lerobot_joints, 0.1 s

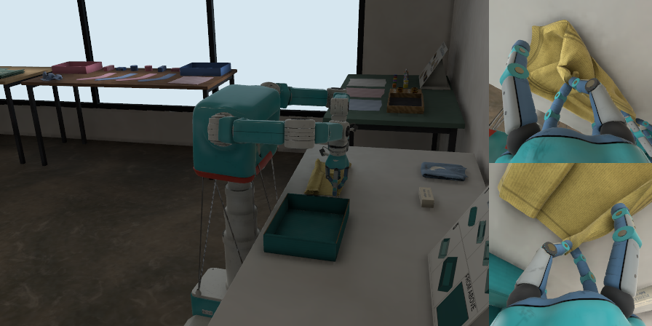R joints 94 42 -87 105 -86 76 -104, 428 -99 39, 0 0 -100, 100 7 0, 0, tips 0 -5 123, 75 0 122, 0 7 125, -75 0 122. L joints 75 47 -61 117 -94 98 87, 391 142 65, -1 1 -100, 100 6 -1, 0, tips 0 6 123, 75 0 122, 0 -6 123, -81 0 120. Torso joints 350. Base. Camera 699 -1791 781, -33 88 -35, 94 34 -4
{"right_j1.pos": 94.2, "right_j2.pos": 42.1, "right_j3.pos": -86.9, "right_j4.pos": 104.5, "right_j5.pos": -85.9, "right_j6.pos": 76.3, "right_j7.pos": -103.6, "right_grip.pos": 0, "right_thumb_x.pos": 0.0, "right_thumb_y.pos": -5.3, "right_thumb_z.pos": 123.5, "right_index_x.pos": 75.2, "right_index_y.pos": 0.0, "right_index_z.pos": 121.8, "right_middle_x.pos": 0.0, "right_middle_y.pos": 7.5, "right_middle_z.pos": 125.2, "right_ring_x.pos": -75.4, "right_ring_y.pos": 0.0, "right_ring_z.pos": 121.8, "left_j1.pos": 75.0, "left_j2.pos": 46.7, "left_j3.pos": -60.8, "left_j4.pos": 117.0, "left_j5.pos": -94.0, "left_j6.pos": 97.8, "left_j7.pos": 87.3, "left_grip.pos": 0, "left_thumb_x.pos": 0.0, "left_thumb_y.pos": 5.9, "left_thumb_z.pos": 123.1, "left_index_x.pos": 75.2, "left_index_y.pos": 0.0, "left_index_z.pos": 121.9, "left_middle_x.pos": 0.0, "left_middle_y.pos": -6.3, "left_middle_z.pos": 122.8, "left_ring_x.pos": -80.8, "left_ring_y.pos": 0.0, "left_ring_z.pos": 120.1, "t1.pos": 350.4, "forward.pos": 0.0, "left.pos": 0.0, "turn_left.pos": 0.0}

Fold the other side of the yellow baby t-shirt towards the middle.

{"right_j1.pos": 94.0, "right_j2.pos": 42.2, "right_j3.pos": -87.1, "right_j4.pos": 105.4, "right_j5.pos": -86.3, "right_j6.pos": 76.0, "right_j7.pos": -102.9, "right_grip.pos": 0, "right_thumb_x.pos": 0.0, "right_thumb_y.pos": 18.7, "right_thumb_z.pos": 105.8, "right_index_x.pos": 75.6, "right_index_y.pos": 0.0, "right_index_z.pos": 122.0, "right_middle_x.pos": 0.0, "right_middle_y.pos": -27.6, "right_middle_z.pos": 94.6, "right_ring_x.pos": -75.1, "right_ring_y.pos": 0.0, "right_ring_z.pos": 121.4, "left_j1.pos": 73.8, "left_j2.pos": 46.8, "left_j3.pos": -61.5, "left_j4.pos": 119.5, "left_j5.pos": -95.0, "left_j6.pos": 97.3, "left_j7.pos": 89.3, "left_grip.pos": 0, "left_thumb_x.pos": 0.0, "left_thumb_y.pos": -16.4, "left_thumb_z.pos": 107.3, "left_index_x.pos": 76.2, "left_index_y.pos": 0.0, "left_index_z.pos": 121.3, "left_middle_x.pos": 0.0, "left_middle_y.pos": 23.4, "left_middle_z.pos": 98.2, "left_ring_x.pos": -84.4, "left_ring_y.pos": 0.0, "left_ring_z.pos": 117.2, "t1.pos": 350.4, "forward.pos": 0.0, "left.pos": 0.0, "turn_left.pos": 0.0}
